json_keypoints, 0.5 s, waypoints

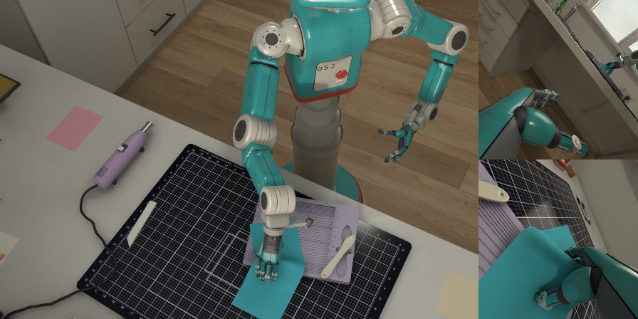R 498 -268 774, -8 -1 -100, 89 -45 -6, 54, tips 10 4 83, 14 67 81, 2 70 80, -8 73 79, -19 71 66. L 211 116 687, -1 -100 7, -93 4 35, 63, tips 10 8 81, 14 -69 82, 3 -70 83, -8 -70 80, -19 -69 68. Camera 996 -375 1870, -58 7 -81, 23 97 -8
{"right": {"points": [507.1, -266.6, 893.7, 464.5, -251.6, 776.5, 530.6, -285.1, 771.7], "thumb": [9.6, 4.1, 82.7], "index": [14.1, 66.9, 81.2], "middle": [2.4, 69.6, 80.2], "ring": [-8.4, 72.7, 79.4], "little": [-18.7, 71.1, 65.8]}, "left": {"points": [212.6, 235.5, 678.4, 171.9, 117.5, 701.9, 249.8, 114.2, 672.3], "thumb": [9.9, 7.6, 81.4], "index": [13.9, -69.4, 82.1], "middle": [2.6, -69.7, 82.7], "ring": [-8.3, -70.2, 80.2], "little": [-18.6, -68.6, 67.6]}}

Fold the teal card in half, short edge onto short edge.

{"right": {"points": [499.1, -265.1, 923.8, 483.0, -262.0, 804.1, 507.4, -274.5, 803.7], "thumb": [11.8, 32.9, 77.3], "index": [13.2, 42.4, 81.7], "middle": [2.5, 51.6, 81.9], "ring": [-8.3, 55.4, 80.2], "little": [-18.2, 56.7, 72.5]}, "left": {"points": [212.2, 235.4, 678.3, 171.5, 117.4, 701.8, 249.4, 114.1, 672.3]}}
